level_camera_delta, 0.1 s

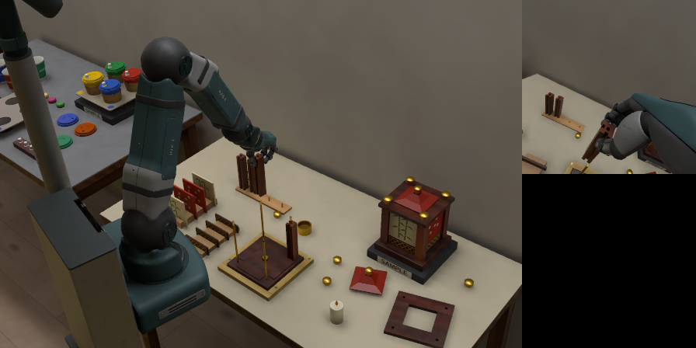R -76 1047 1506, -18 96 22, 76 -1 64, 20, tips 15 30 124, 24 65 125, 6 65 125. Base. Camera 1361, -4 59 81, 100 7 0

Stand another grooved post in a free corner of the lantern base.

R498502486499501501496t500503499i500499500m500499500
